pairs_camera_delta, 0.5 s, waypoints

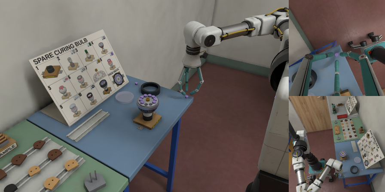R 207 -21 1091, 0 82 57, 4 57 -82, 25, tips 0 -19 200, 16 9 200, -16 10 200. Base. Camera 644, 0 -82 -57

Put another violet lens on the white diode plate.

position x=-1 y=+17 z=+13 rotation rx=+0.0 ry=-0.1 rz=+0.0 grip=-4 thumb thumb_x=+0 thumb_y=+4 thumb_z=+0 index index_x=-3 index_y=-1 index_z=+0 middle middle_x=+3 middle_y=-2 middle_z=+0 | base forward=+0 left=+0 turn_left=+0.0
